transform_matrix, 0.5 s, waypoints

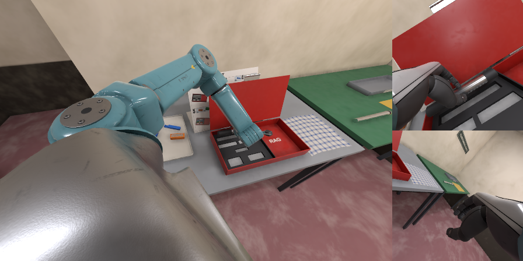R 540 -251 175, 34 3 -94, 94 9 34, 37, tips 15 21 124, 21 73 125, 4 73 125. L 523 328 75, 31 16 -94, -30 -92 -26, 9, tips 15 -30 124, 15 -64 125, 7 -45 62. Base. Head 57 49. Camera 103 66 581, 36 55 -75, 84 -54 0
right matrix: -0.099 0.935 0.340 0.540 0.995 0.093 0.034 -0.251 0.000 0.341 -0.940 0.175; gripper: 0.037; thumb: 0.015 0.021 0.124; index: 0.021 0.073 0.125; middle: 0.004 0.073 0.125
left matrix: 0.900 -0.302 0.313 0.523 -0.363 -0.918 0.157 0.328 0.240 -0.255 -0.937 0.075; gripper: 0.009; thumb: 0.015 -0.030 0.124; index: 0.015 -0.064 0.125; middle: 0.007 -0.045 0.062
base: 0.000 0.000 0.000
head: 0.994 0.853

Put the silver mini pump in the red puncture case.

right matrix: -0.098 0.936 0.337 0.541 0.995 0.092 0.034 -0.251 0.001 0.339 -0.941 0.174
left matrix: 0.900 -0.298 0.318 0.522 -0.360 -0.920 0.155 0.328 0.246 -0.254 -0.935 0.056; gripper: 0.000; thumb: 0.017 -0.050 0.117; index: 0.018 -0.044 0.118
head: 0.993 0.853
